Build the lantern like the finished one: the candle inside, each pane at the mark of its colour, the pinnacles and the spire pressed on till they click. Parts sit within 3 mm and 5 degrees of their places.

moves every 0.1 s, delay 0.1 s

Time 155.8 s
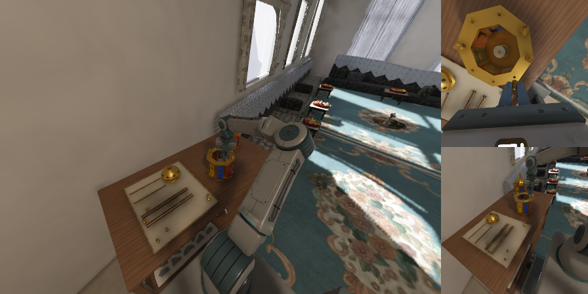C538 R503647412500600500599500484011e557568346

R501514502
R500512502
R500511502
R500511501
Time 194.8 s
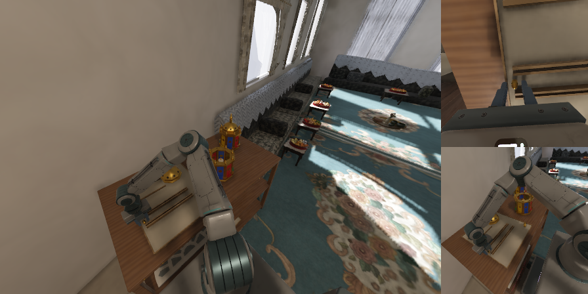C538 R399692339500600500573500568030e474588369

hold
hold
R501499501
R501489501
R503476504
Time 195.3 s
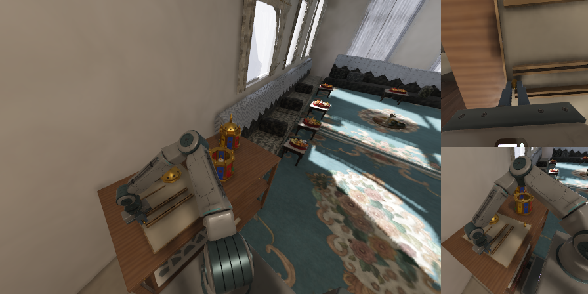C538 R399692339500600500573500568011e474588369

R513468514
R523466526
R530469536
R532473540
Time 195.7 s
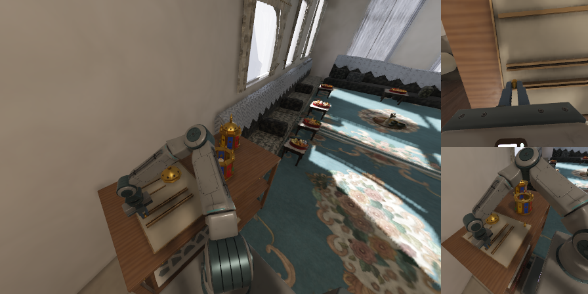C538 R403680344500600500573500569011e483581369

R534478541e530490500
R535480541
R535482542500501500500
R535483542
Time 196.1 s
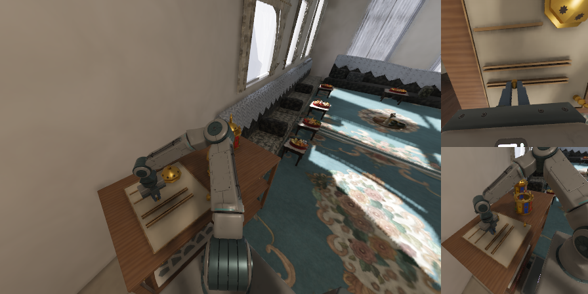C538 R418668362500600500573500569011e505575369

R535484543
R535484543
R535485543
R536486542
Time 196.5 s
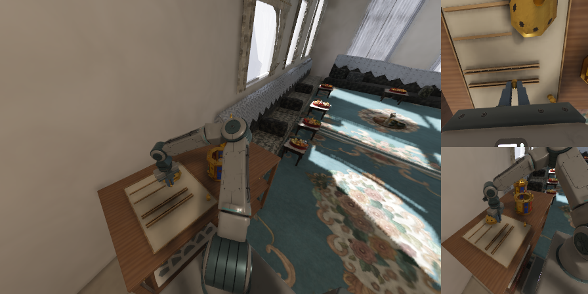C538 R431662377500600500573501568011e517574367

R536486543e516498496
R536486543e514499496
R535486543500500500500e511499496
R535486543
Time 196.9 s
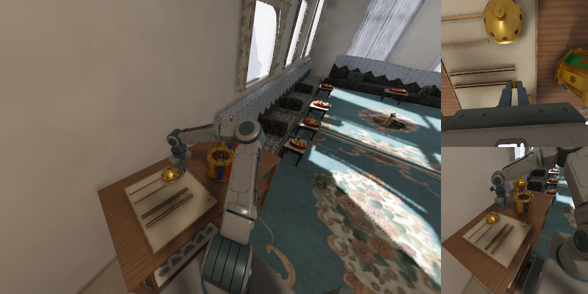C538 R445656394499600500573501568011e528575366

R535486543
R535487544
R535486544
R535486543
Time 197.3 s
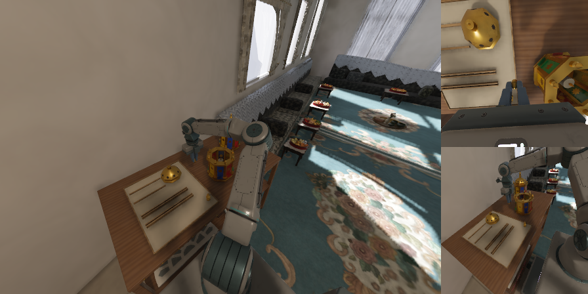C538 R461648414499600499573501568011e535578365

R535486543
R536487544
R536488544
R535491544
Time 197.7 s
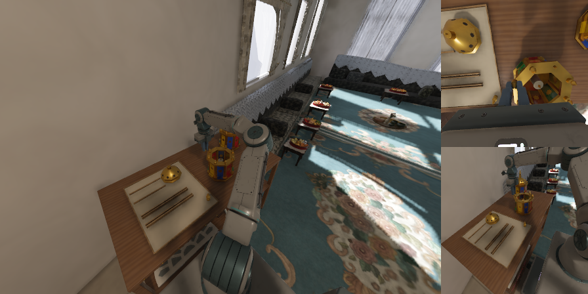C538 R474643429499600499573501568011e535580366

R534496543
R531503540
R521511528
R510515516
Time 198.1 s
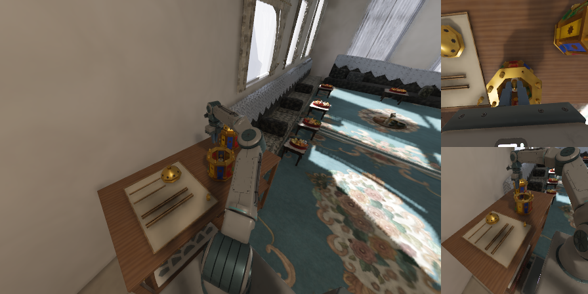C538 R488642447499600499573501568011e529588371

R503511507
hold
hold
hold
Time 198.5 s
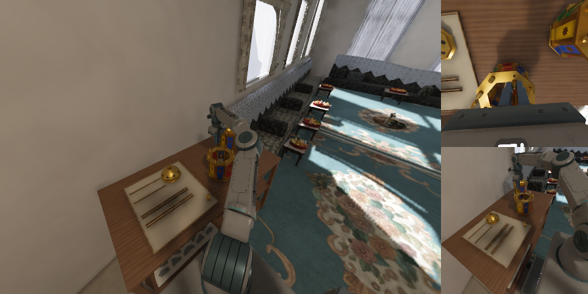C538 R490645449499600500573501568011e529590372

hold
hold
R500501503
R500501504
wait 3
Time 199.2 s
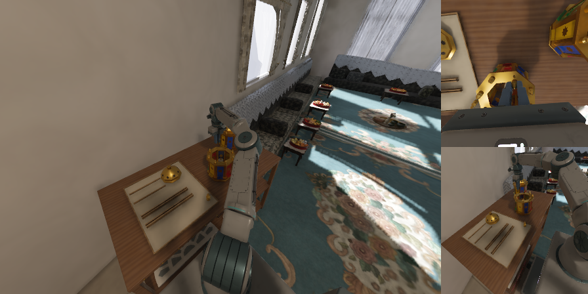C538 R490645449499600500573501568011e528590372

R500507502
R500512502
R501515503
R501514503
R500513503
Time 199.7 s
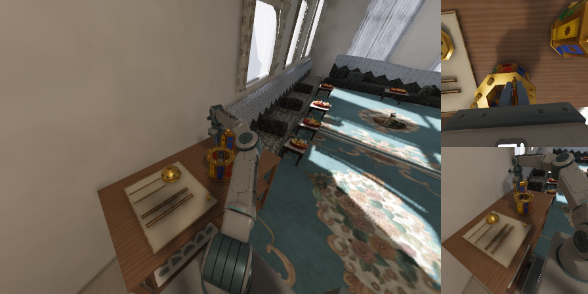C538 R490649449499600500573501568011e529592372

R500511502
R500511502
R500512502
R500513503
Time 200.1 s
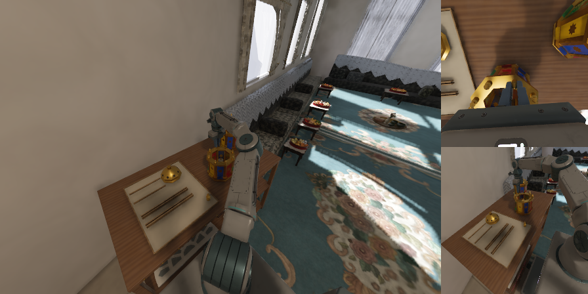C538 R489654449499600500573501568011e530594372

R500515503
R500516503
hold
R500515502
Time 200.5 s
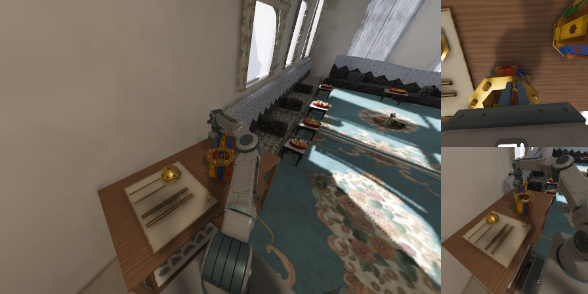C538 R489654450499600501573500568011e530594373

hold
R500513502
R500507502
R500501502
R500500502
hold
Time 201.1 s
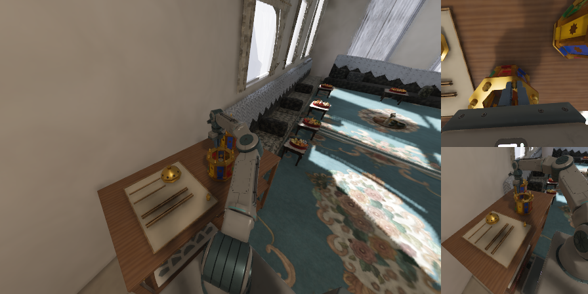C538 R490654449499600500573500568011e530594372

hold
R500500502500500501535
hold
hold
hold
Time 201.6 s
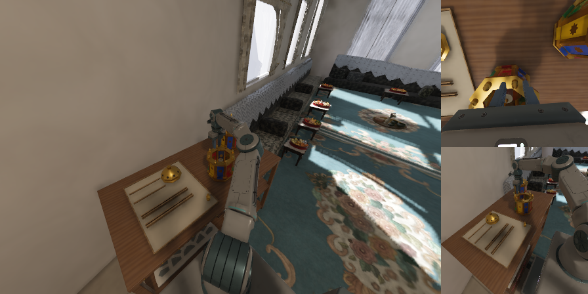C538 R489654449499600500573501568046e530594372

R501501503
hold
R500494503
R500482502
R489475498
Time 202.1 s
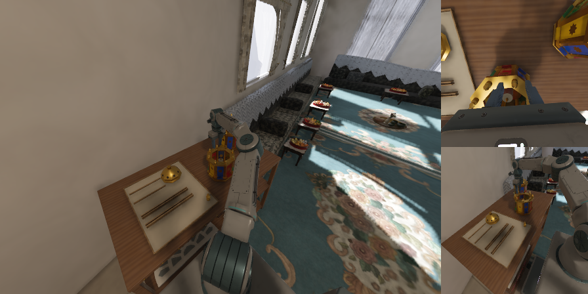C538 R489651449499600500573501568046e530592372

R472479491
R457491485
R450503482
R449512481
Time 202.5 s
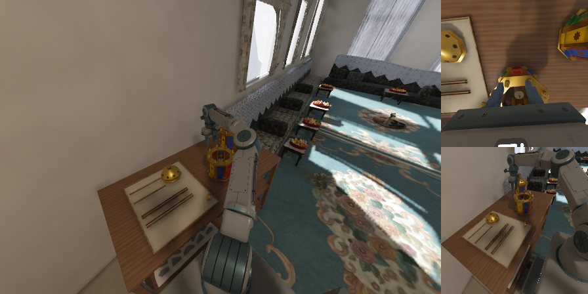C538 R474645443499600500573501568046e526587372

R448516481
R448516482
R448516481
R449516481
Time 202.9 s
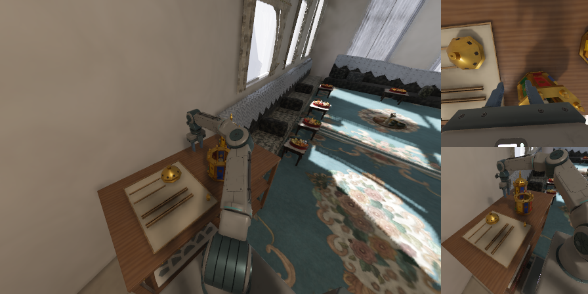C538 R456651436499600500573501568046e520587373

R449517481
R449517481500500500500
R449516481
R449515481
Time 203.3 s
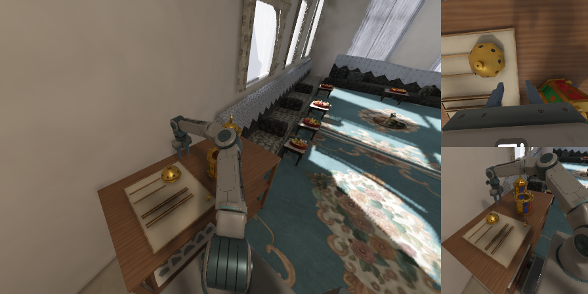C538 R435657427499600500573500568046e508589374

R450515482500500500500
R458514484
R469511488
R482506494
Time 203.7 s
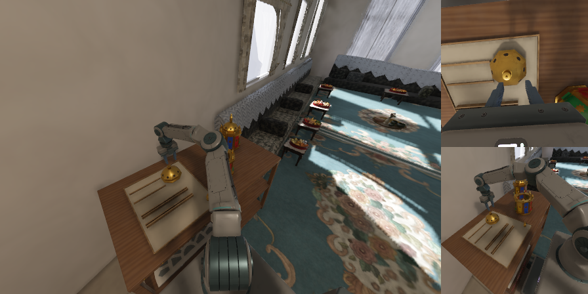C538 R415663419500600500573500568046e492593375

hold
hold
R501501501
hold
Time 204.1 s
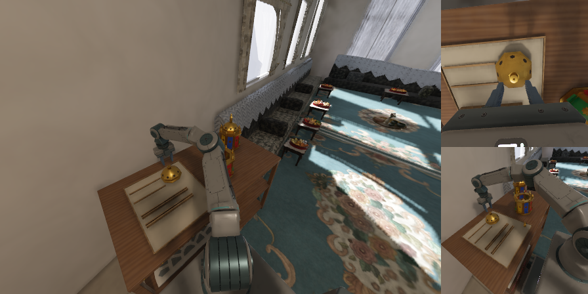C538 R412663418500600500573500568046e490594375

hold
hold
hold
R501502500
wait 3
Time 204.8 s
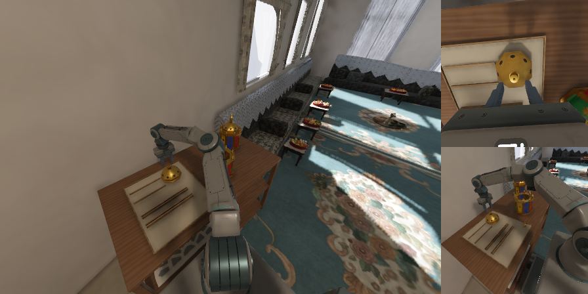C538 R413664418500600500573500568046e491593375

R499508501
R499517501
R499524501
R500526501
R501521501
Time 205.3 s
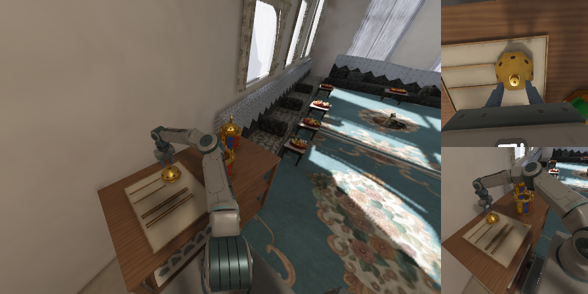C538 R412669418499600500573500568046e490596375

R500515501
R500508501
hold
hold
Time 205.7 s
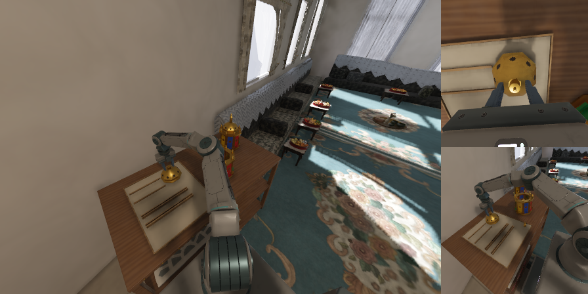C538 R412675418500600500573500568046e490600376

hold
R501501501500500500460
R500501501500500500460
R500501501500500500472
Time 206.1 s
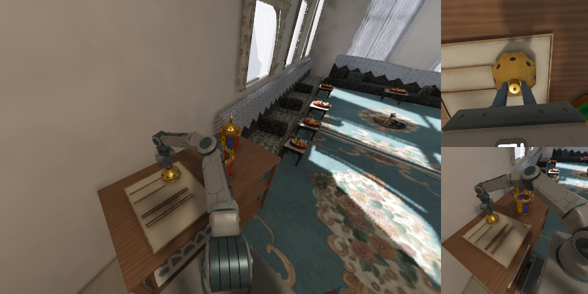C538 R412675418500600500573500568023e490599376

hold
R500494501
R501481501
R503465501
R507452502
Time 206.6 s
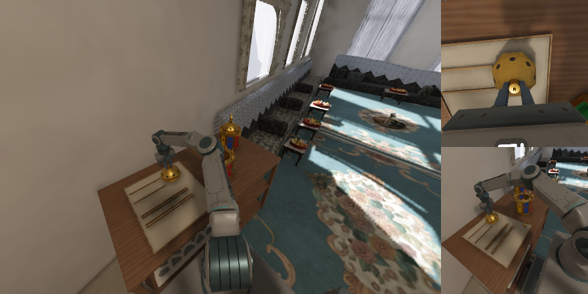C538 R412670418500600500573500568023e490596375

R512446503
R517445504
R525449504e512472492
R532453505e518473492
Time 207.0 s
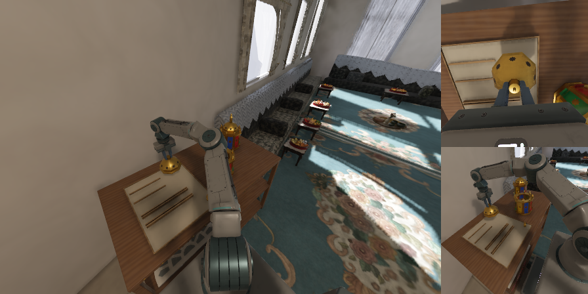C538 R417648419499600500573500568023e496585373

R540460507e523474491
R545466508500500501500e527474489
R550474508
R554480509
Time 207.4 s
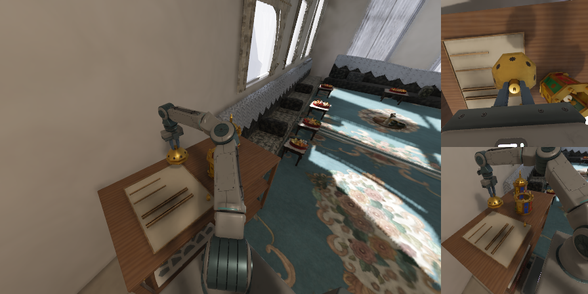C538 R431634421499600500573500568023e506579371

R556487509
R557492509499500500500
R558495510
R558496510
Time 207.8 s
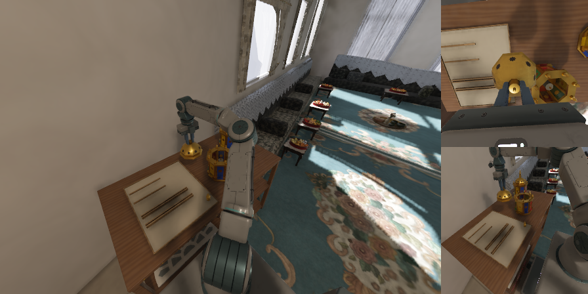C538 R457627424498600500573501568023e526574365

R558497510
R557498509
R556499509
R554500509
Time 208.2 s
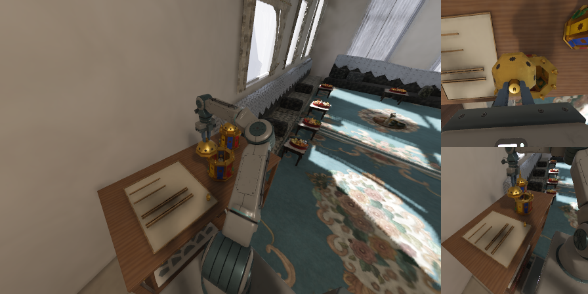C538 R477626428498600500573501568023e537573362

R545503508
R530506506
R514507505
R505504503
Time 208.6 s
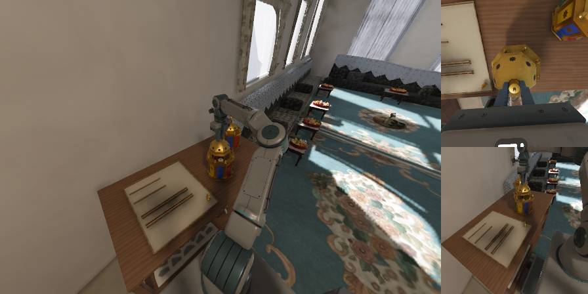C538 R496627430498600500573501568023e546575358

hold
R500500501500500501500
R500500502
R500506502
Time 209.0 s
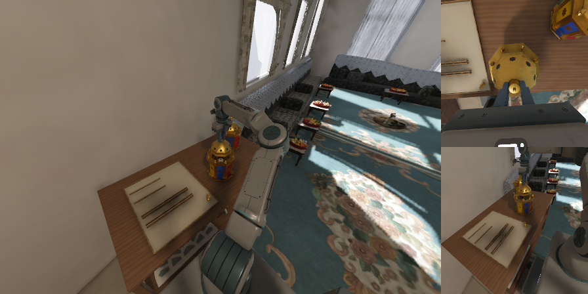C538 R497628430498600500573501568023e546575358

R500516502
R500523501
R500523501
R500518502
